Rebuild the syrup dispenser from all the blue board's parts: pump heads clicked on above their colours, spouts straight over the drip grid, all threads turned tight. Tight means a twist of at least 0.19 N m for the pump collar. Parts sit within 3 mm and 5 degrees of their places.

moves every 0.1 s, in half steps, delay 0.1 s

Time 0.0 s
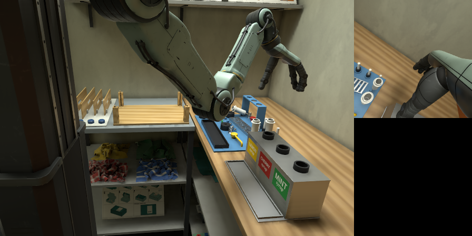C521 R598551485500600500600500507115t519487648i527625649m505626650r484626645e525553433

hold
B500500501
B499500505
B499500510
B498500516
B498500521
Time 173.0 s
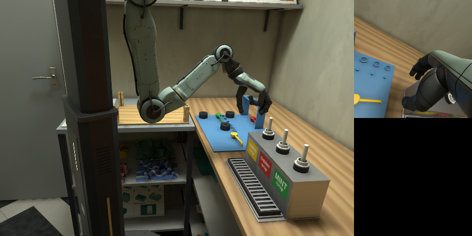C521 R577581497507600498598493480060t520517648i531596650m508596650r487548579e475574478

R480544587
R482546589502498501500
R483546587
R482546586
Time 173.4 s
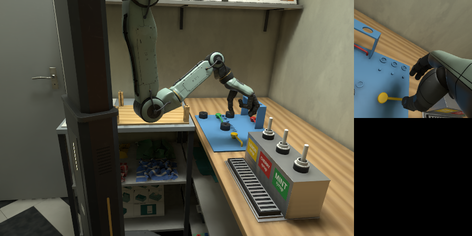C521 R572591517507600498598493481060t520517648i531596650m508596650r487548579e472574479

R482546586503500503500
R482546586
R483544584500498503500
R485542575
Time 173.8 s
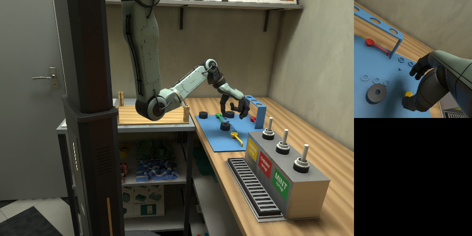C521 R568602536505600499598494481060t520517648i531596650m508596650r487548579e474574482

R488536565
R488528550
R492518535
R496510517
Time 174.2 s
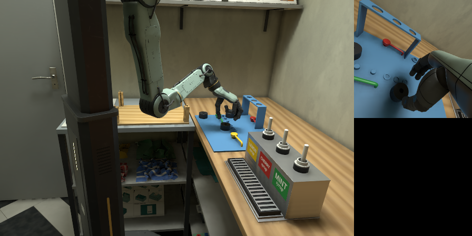C521 R565609549505600498598495481060t520517648i531596650m508596650r487548579e477573488

hold
hold
hold
R497518500
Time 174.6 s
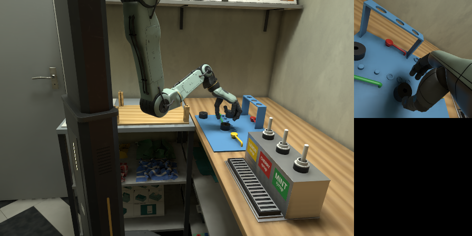C521 R565610550505600499598495481060t520517648i531596650m508596650r487548579e478573488

R496536499502500501500
R496540499
R498536499
R500528500
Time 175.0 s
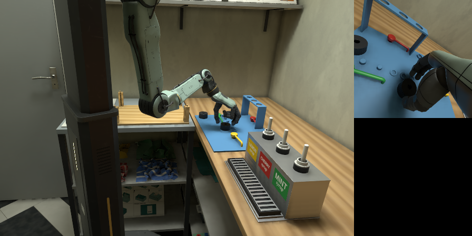C521 R564617550504600499598496481060t520517648i531596650m508596650r487548579e477574487

R500520500
hold
R500502500
hold
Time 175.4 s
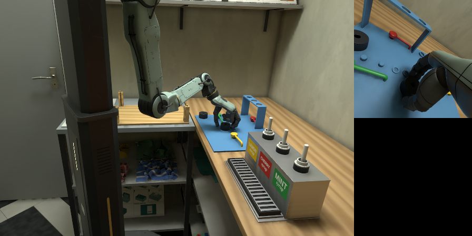C521 R564620550504600499598496481060t520517648i531596650m508596650r487548579e476574487

hold
Rt500504500i500497500m500497500
Rt500505500i500495500m500495500
Rt500505500
Rt500504500i500495500m500495500
Rt500503500i500496500m500495500
Rt500503500i500496500m500495500
